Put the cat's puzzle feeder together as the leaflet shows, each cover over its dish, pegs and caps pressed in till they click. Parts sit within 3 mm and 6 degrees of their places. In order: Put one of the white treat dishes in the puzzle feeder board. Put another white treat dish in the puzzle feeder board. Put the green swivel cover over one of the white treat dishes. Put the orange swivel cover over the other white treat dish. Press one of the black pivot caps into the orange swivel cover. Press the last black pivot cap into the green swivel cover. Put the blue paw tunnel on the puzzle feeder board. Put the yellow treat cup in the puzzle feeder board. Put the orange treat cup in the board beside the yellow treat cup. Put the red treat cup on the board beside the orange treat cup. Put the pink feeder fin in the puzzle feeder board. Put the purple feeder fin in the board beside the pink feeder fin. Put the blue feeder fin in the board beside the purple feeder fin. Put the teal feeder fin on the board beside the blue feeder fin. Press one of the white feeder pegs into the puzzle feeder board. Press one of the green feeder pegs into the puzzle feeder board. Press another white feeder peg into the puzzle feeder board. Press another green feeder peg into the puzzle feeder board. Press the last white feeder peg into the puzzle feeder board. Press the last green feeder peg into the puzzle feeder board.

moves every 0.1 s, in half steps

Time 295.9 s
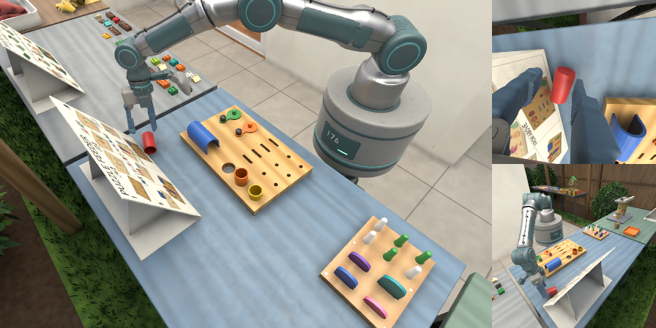C552 R417671426500599485593505536053e506573438

R503532499
R503538499
R503536499
R502526501
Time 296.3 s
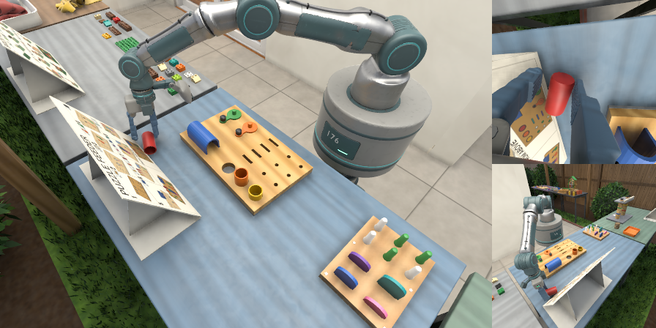C552 R417679426500599485593506536053e505578438

R502518501
R502510501
R501504498
R501500498
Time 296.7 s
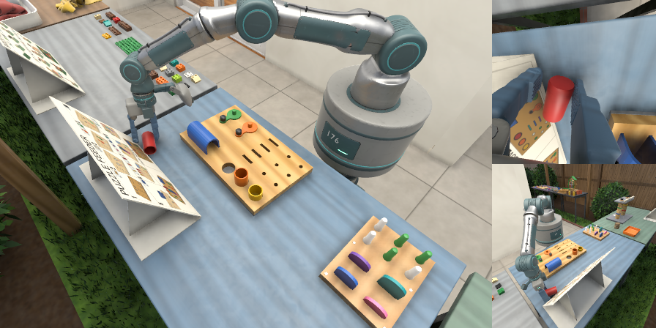C552 R416682426500599485593506536052e505580438

R503500499
hold
R504498500500500500478
hold
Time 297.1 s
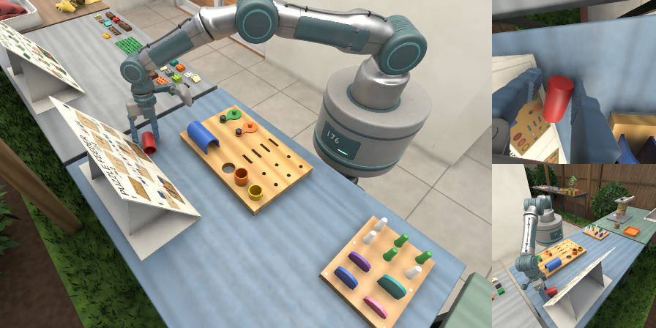C552 R416682426499599485593506536053e505580438

hold
hold
hold
hold
R504480500500498500500
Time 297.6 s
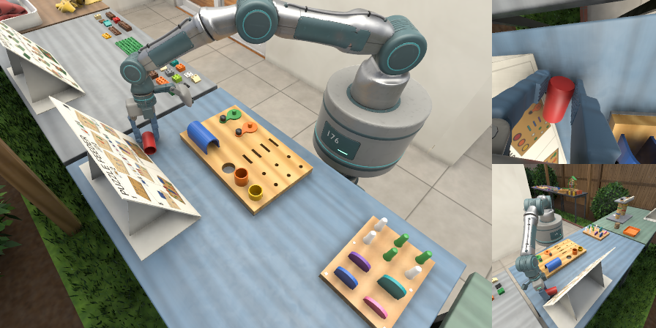C552 R416682425500599485593506536040e505580438

R508464497500496500500
R526452489500488500500
R548454476500480500500
R563466466500472500500
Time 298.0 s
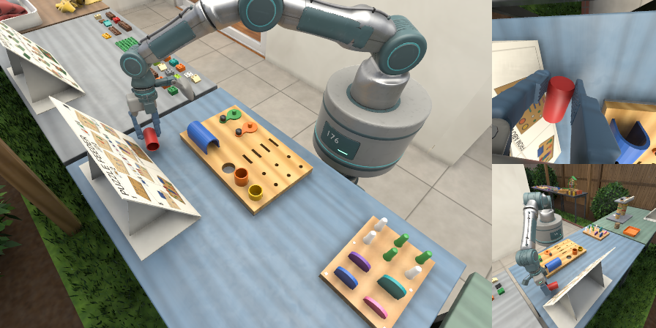C552 R421674423501599485590506544040e507570437

R569480462501468498500
R565496465501470498500
R557504470500476500500
R544514477500484500500
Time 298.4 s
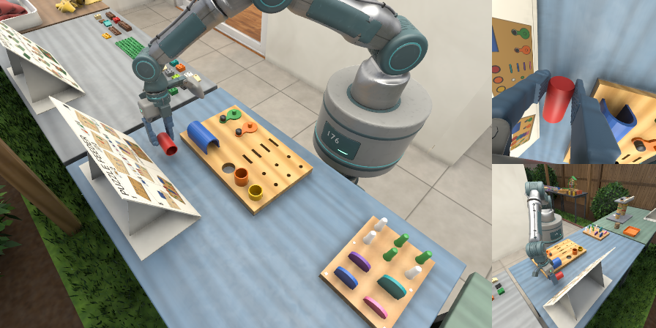C552 R434673415504599486578506562040e512558432

R528520487500492500500
R514522496500496500500
R507518498
R503510500500500500500
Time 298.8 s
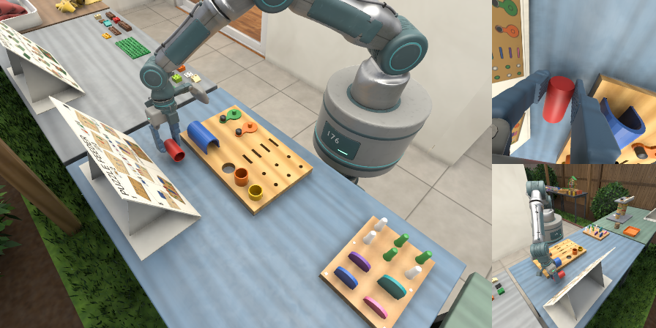C552 R438678414505599486576506565040e512559431

R501504498
hold
hold
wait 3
R502496501
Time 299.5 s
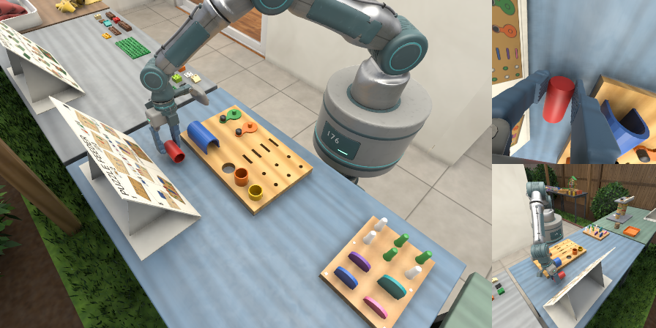C552 R437679414505599486576506565040e512559431

hold
hold
hold
R503502500
R503506500
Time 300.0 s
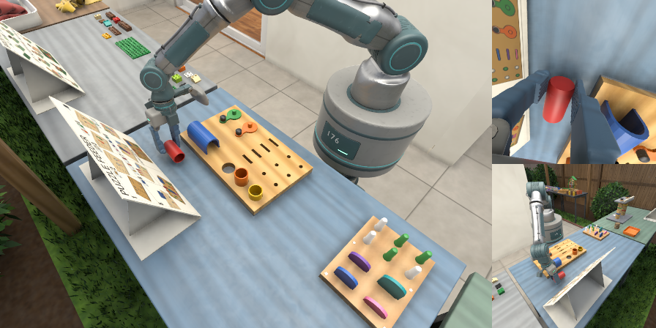C552 R437679414505599486576506565040e512560431

R503508500
R503506500
R503504500
R503504500
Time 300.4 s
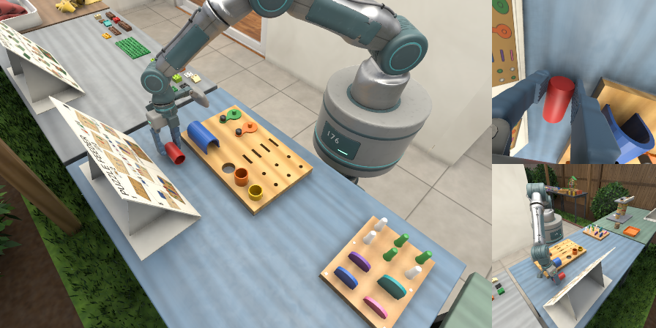C552 R437681414505599486576506565040e511561431

hold
R503500500
hold
hold
R502498501500500500510
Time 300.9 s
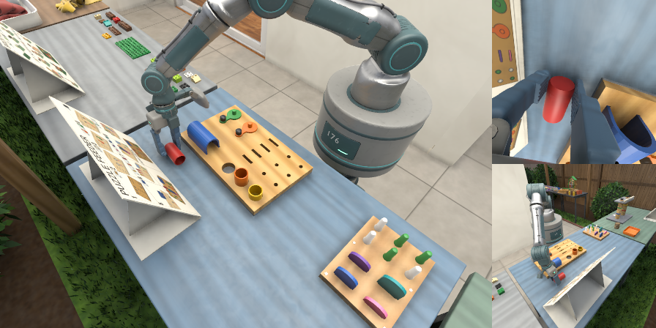C552 R437682414505599485576506565040e511562431

hold
hold
hold
R506496500
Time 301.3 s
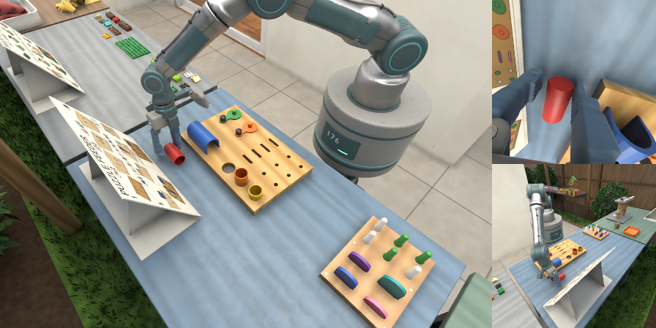C552 R437682414505599485576506565050e511562431

R506494502
R504484501
R502470501
R503456500
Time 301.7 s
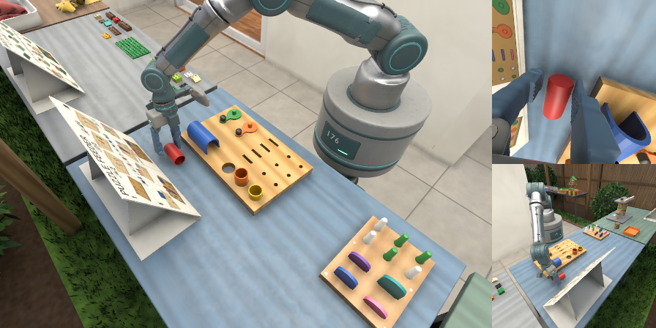C552 R438679414505599485576506565050e512560431

R503444500
R504444498511500509503
R507454498529502522500
R511464493544502532505
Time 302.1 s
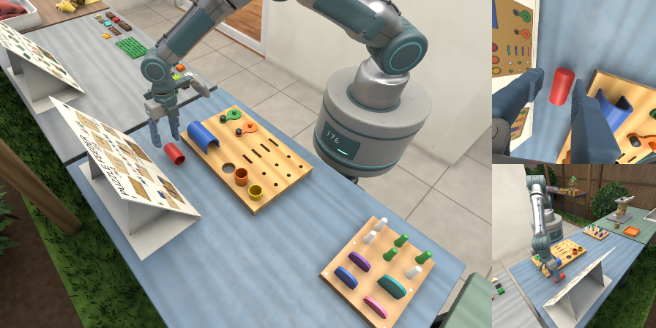C552 R438670414500600491576506565050e517550428

R512472492552502538500
R513480490553502539500
R513484490553502539500
R513484490555504540500
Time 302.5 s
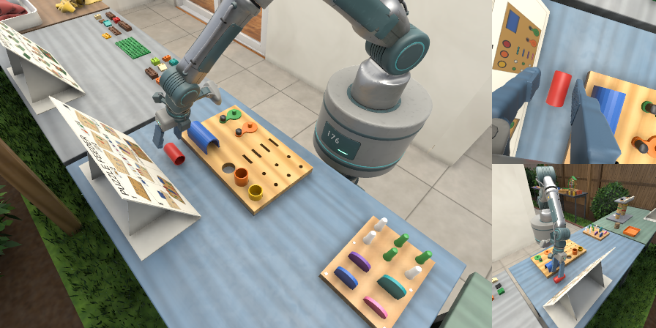C552 R440665412471591531576502565055e526542415

R513484487557504541500
R514486483554502539500
R517496483543502533500
R514504486529500522500
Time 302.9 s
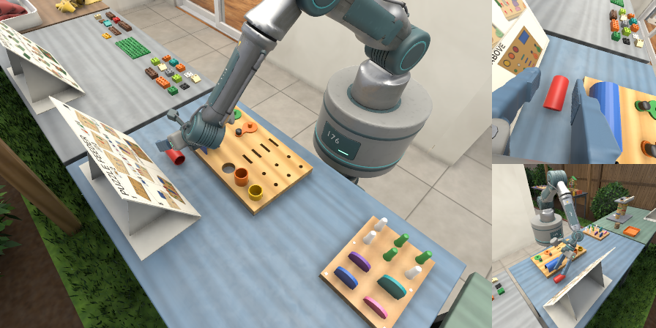C552 R443663409451564560577499564055e528548399

R508510494514500511500
R504510498505500504500
R502508501
R502504501
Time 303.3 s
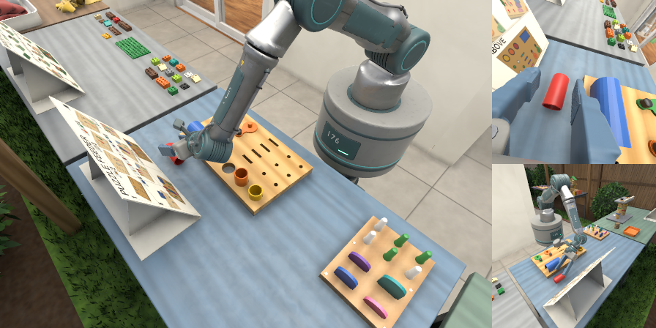C552 R444665408448558563577499564055e527552396

hold
hold
hold
R501500498501500498500
R500504497
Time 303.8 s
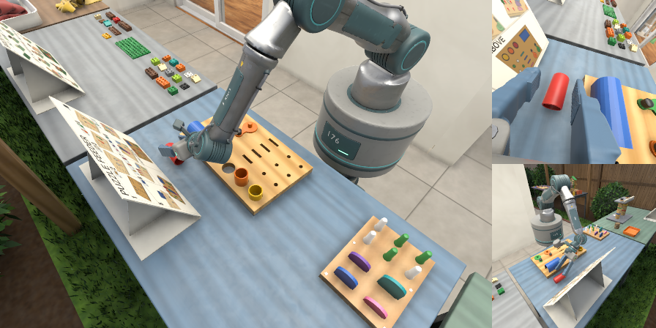C552 R444666408449558564577499564055e527553396

R500508494500502497500
R501510496501502496500
R500520497
R500532500
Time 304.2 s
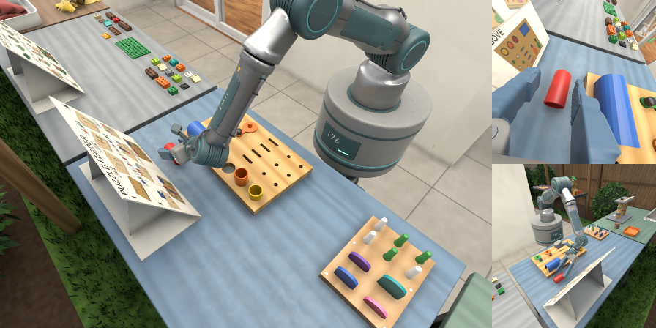C552 R443669407451558565578496563055e526556395

R501536501
R503532500
R503524500
R501518499
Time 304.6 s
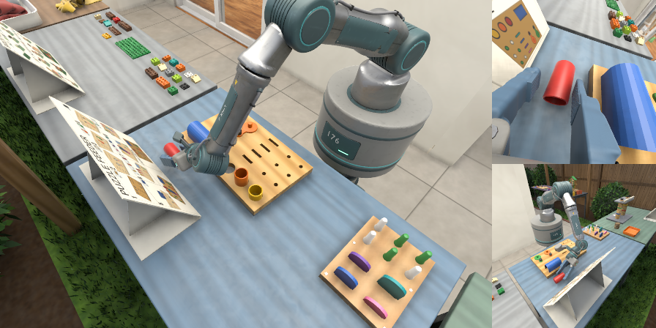C552 R443676407451558565578496563055e524562393

R500512500
R501506499
R501502499
hold
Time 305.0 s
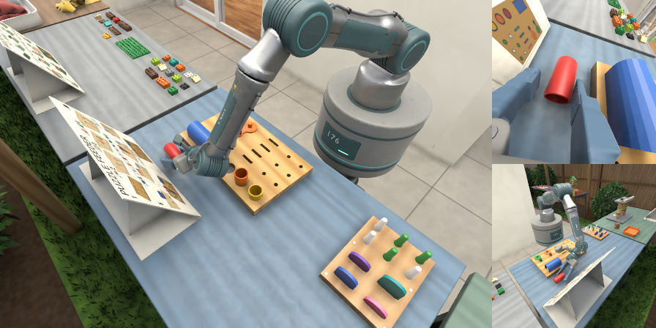C552 R443679407451558565578496563055e523564393

hold
R501496501499500501477
hold
R503496500500500500500
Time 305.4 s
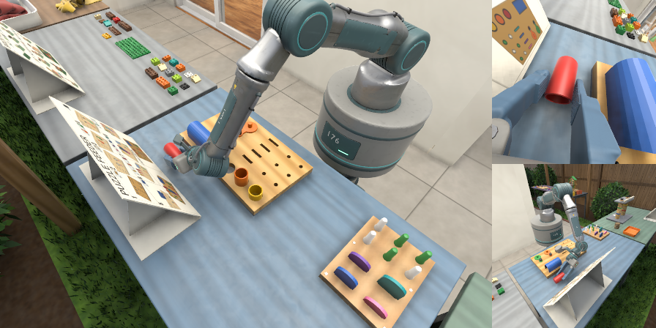C552 R443679407450558564578497563041e523563393

R503496500
hold
hold
R503482500497500497500
R503470500488502492500
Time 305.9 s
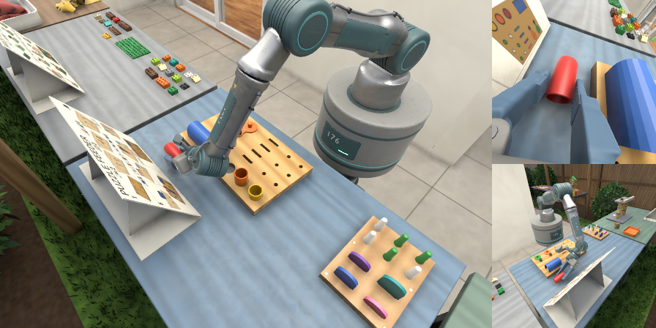C552 R443678406451559564578496563040e523562393

R506468500471506476500
R508474497454508461500
R507476492443510456500
R505478491440510457490
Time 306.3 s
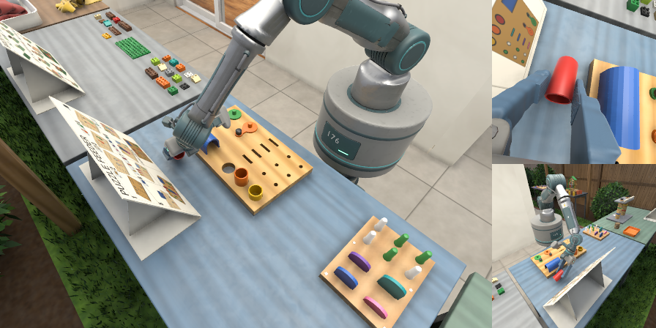C552 R444672406471584546580495560040e524550404

R505480491437508457500
R505478491436508458500
R504478491435510460500
R503478492436510459500
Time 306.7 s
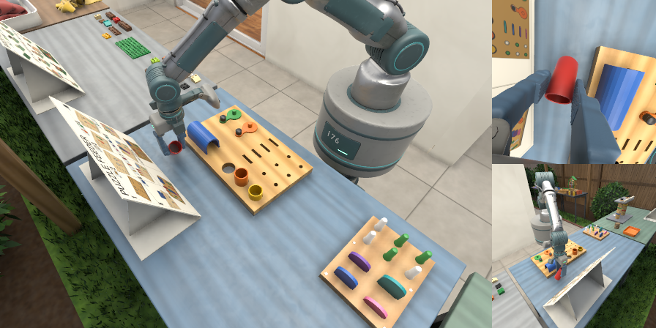C552 R445668405502600505583496556040e519549420

R501480498435508461500
R495484504436508463500
R492492509442508468500
R493504512450508474500
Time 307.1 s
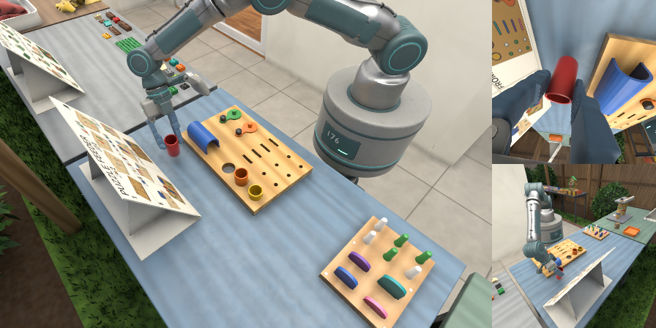C552 R443666406526589462585497552040e510563435

R498512508470504484500
R502514504
R504510498
R504506500
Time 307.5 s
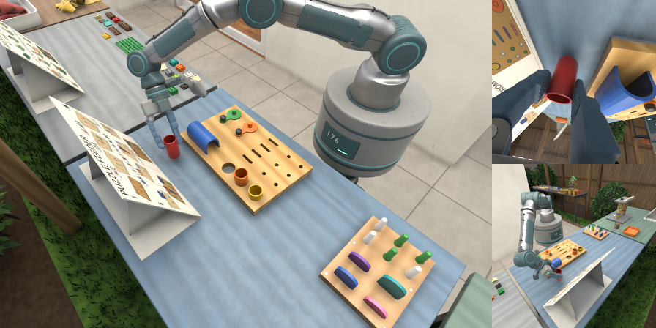C552 R443669407532581451586498551040e507572440

hold
hold
hold
R503500499498500499500
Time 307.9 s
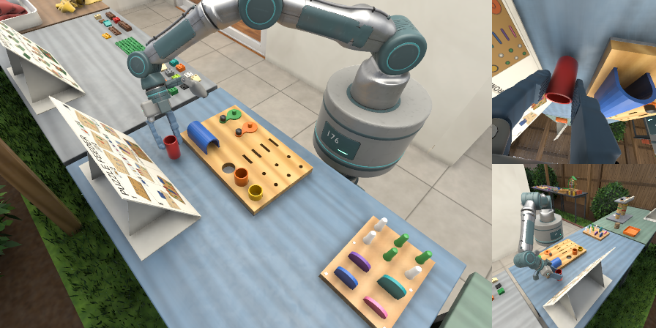C552 R443669407532581451586498551040e507572440

R502504501496500500500
R502506501
R502506501
R503506499
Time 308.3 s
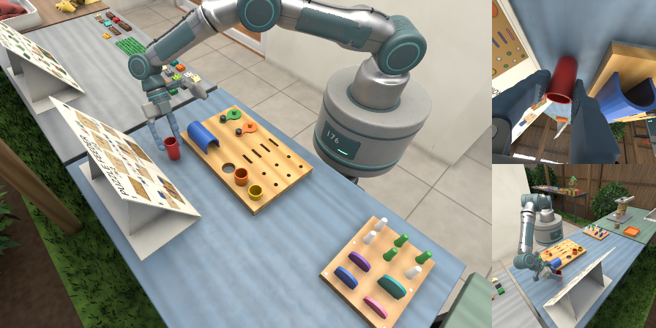C552 R442671407532580449586498551040e506574440

R503504499
R503502499
hold
hold
R504498500500500500512
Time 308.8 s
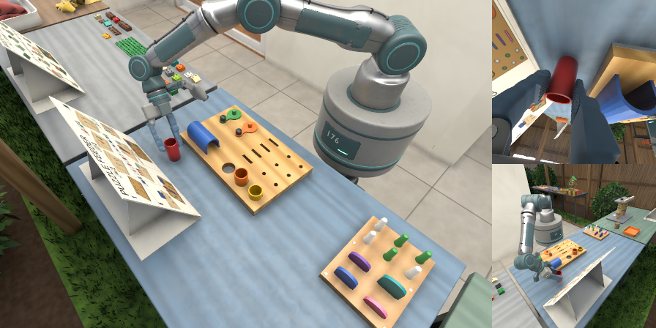C552 R442672407532580449586499551040e506575440

hold
hold
hold
hold
R504496500
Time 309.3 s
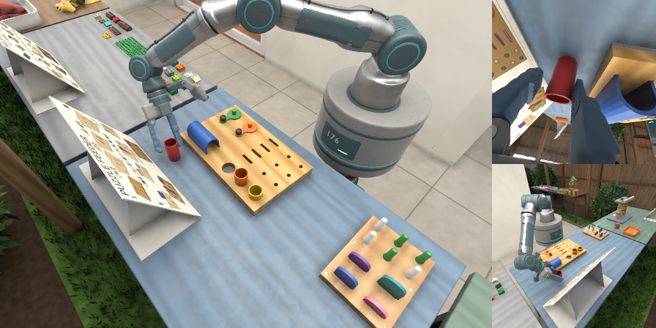C552 R443672407532580449586498551052e506575440

R506490501
R505478503
R503464502
R503450499
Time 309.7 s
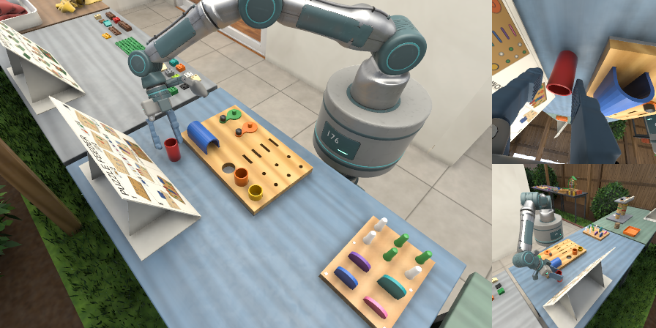C552 R443667407532580449586499551052e507572441

R503444499503500502500
R503458502519492511500
R502476504537484524500
R503490502552478534500
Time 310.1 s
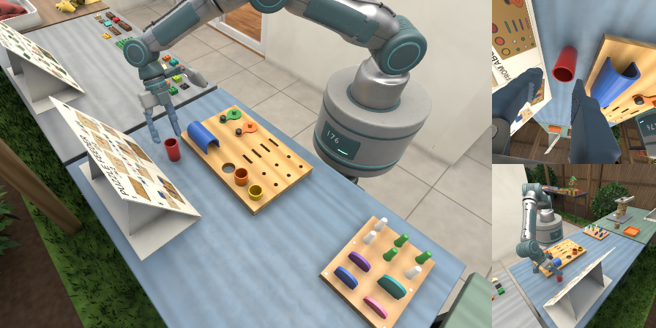C552 R443660408525591466582499557052e511561437

R501494506559476541500
R499498504551480539500
R499500502536484531500
R500504503520490517500
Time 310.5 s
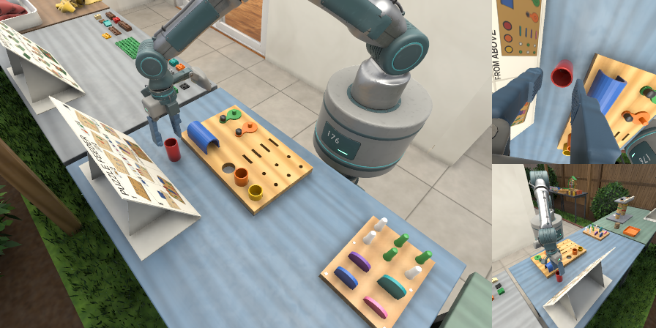C552 R442661409504600499574498567052e520547425

R501504501
hold
hold
R504496498
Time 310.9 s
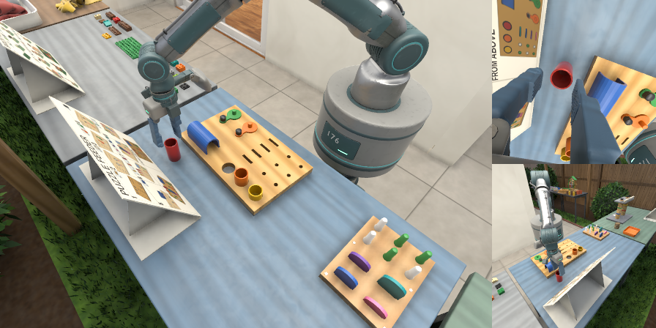C552 R442661409503600500574498568052e520547424

hold
hold
R503506497503504500500
R501516496503506500500
